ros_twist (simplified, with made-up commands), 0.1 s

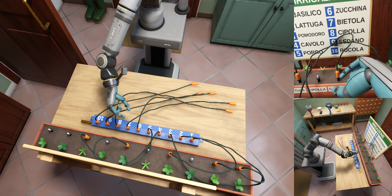R 643 13 192, 31 72 -63, 94 -34 8, 13, tips 13 22 104, 13 57 105, 5 37 62. Base. Camera 871 182 892, -40 -13 -91, -21 98 -4

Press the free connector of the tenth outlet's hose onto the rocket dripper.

twist: {linear: {x: -0.132, y: 0.193, z: -0.001}, angular: {x: -0.14, y: 0.02, z: 0.37}}
gripper: {position: 0.012}
thumb: {thumb_x: 0.000, thumb_y: 0.000, thumb_z: 0.000}
index: {index_x: 0.000, index_y: 0.000, index_z: 0.000}
middle: {middle_x: 0.000, middle_y: 0.000, middle_z: 0.000}
cmd_vel: {linear: {x: 0.000, y: 0.000}, angular: {z: 0.00}}
